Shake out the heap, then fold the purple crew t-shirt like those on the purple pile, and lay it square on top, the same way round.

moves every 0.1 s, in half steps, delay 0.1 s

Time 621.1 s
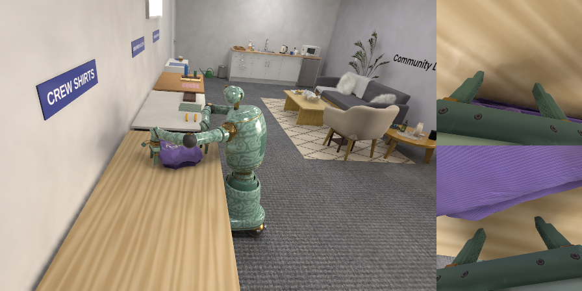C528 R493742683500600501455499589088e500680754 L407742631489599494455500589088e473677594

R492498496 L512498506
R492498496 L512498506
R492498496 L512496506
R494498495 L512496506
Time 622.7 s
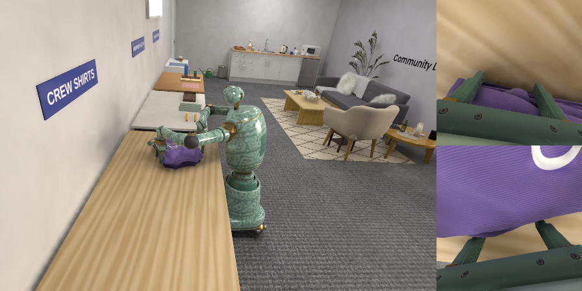C528 R486741679500600500455500589088e500680750 L416741635489599494455500589088e476677590

R492498496 L512498506501500502500
R492498496 L512498506
R492498496 L511496505
R495498496 L509496506
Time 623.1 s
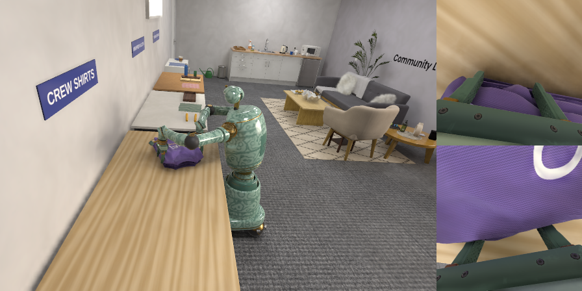C528 R484741679500600500455500589088e500681748 L418741636489599495455500589088e477677589

R501498502 L500498500
R501498502 L500500500
hold
hold
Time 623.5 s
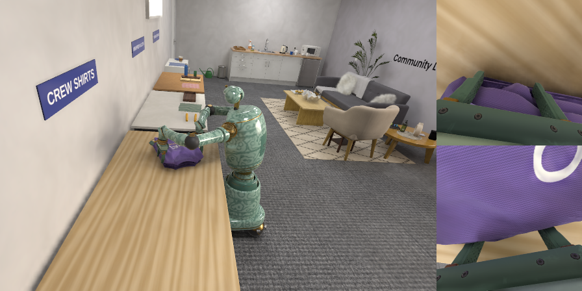C528 R484741678500600500455500589088e500681748 L419741637489599495455500589088e477677589

hold
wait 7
R511500505 L492498496
R519498509 L482496488
R523498511 L476496488
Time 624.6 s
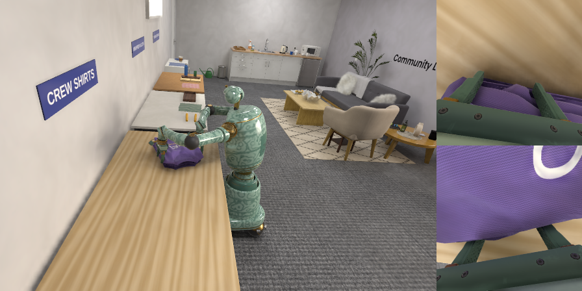C528 R485741679500600500455500589088e500680749 L417741636489599495455500589088e477677590

R523498511499500498500 L475496486
R524498512 L475496486
R521492512 L478492486499500498500
R517466510 L484466492
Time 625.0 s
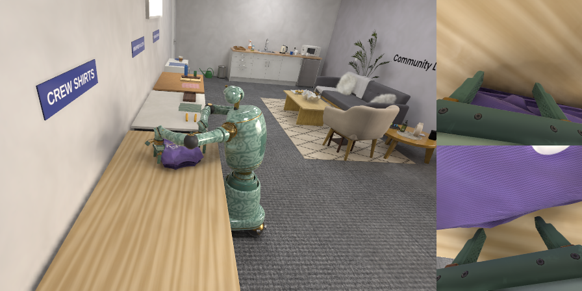C528 R490740681500600499455501589088e500679752 L412740633489599495455500589088e475677591

R510440507 L489438495
R507426507 L495422496
R506424508 L495422496
R506424508 L493424497
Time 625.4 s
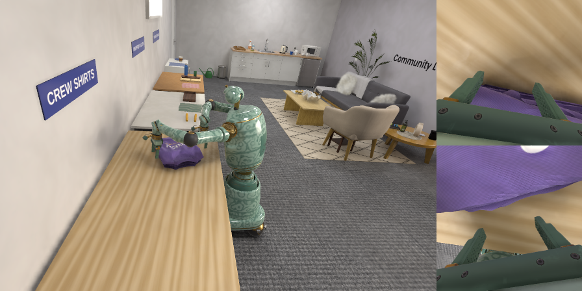C528 R491728683500600499455501589088e501671754 L410728632490599494455500589088e475674592

R506426508e510454503 L497426500
R495428514e510460510 L510428507
R484432519e511460512 L527434517
R479434522e511464512 L535438524
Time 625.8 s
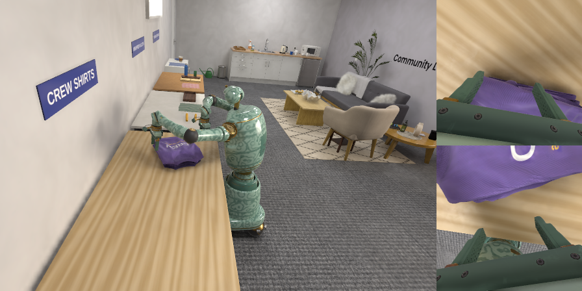C528 R491712685500600499455501589088e503661756 L410712633490599494455500589088e475668593

R479434522 L536440523
R478434524 L536438523
R479436522 L538438525
R478434524 L536438526
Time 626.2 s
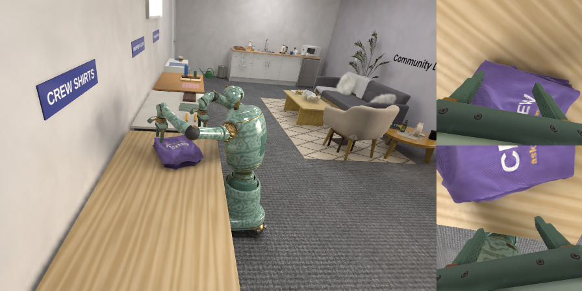C528 R486698690500600499455501589088e505653759 L418699638489599494454500589088e476663593

R479434522 L535440524
R478434521 L536438523
R480440520 L534442523
R488462514 L522464514
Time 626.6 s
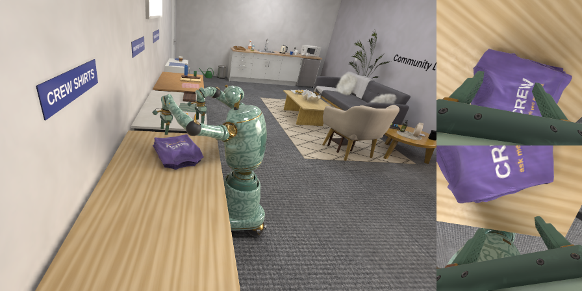C528 R481684695500600499455501589088e509645760 L426686643489599494454500589088e478656595

R496486505
hold
hold
hold
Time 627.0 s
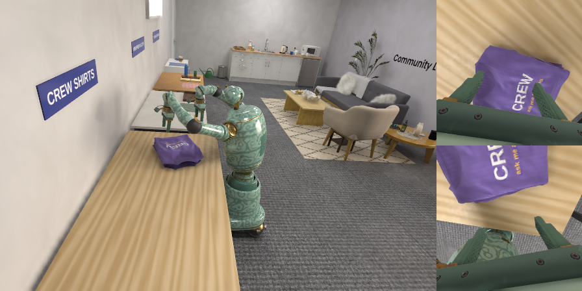C528 R480681696500600499455501589088e511643760 L427684644490599494454501589088e479653596

L501498502501500502500
L500498500
hold
hold
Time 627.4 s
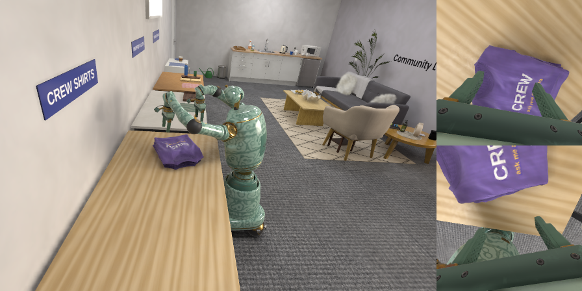C528 R480681696500600499455501589088e511643760 L427683644489599495454500589088e479653595

hold
hold
hold
hold
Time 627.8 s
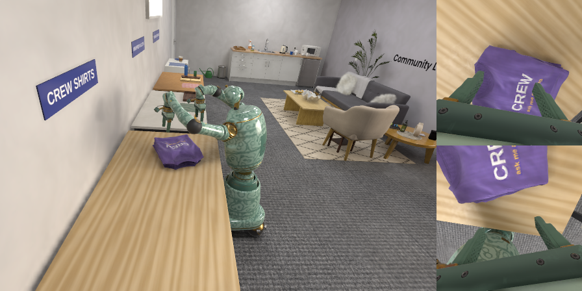C528 R480681696500600499455501589088e511643760 L427683644489599495454500589088e479653595

hold
hold
hold
hold
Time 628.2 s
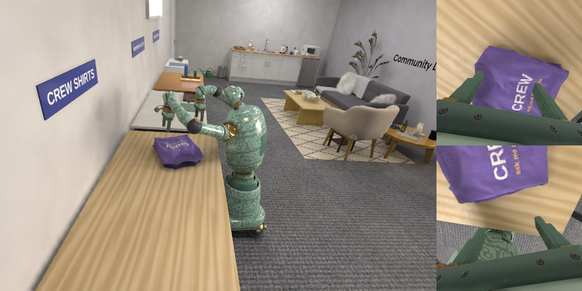C528 R480681696500600499455501589088e511643760 L427683644489599495454500589088e479653595

done
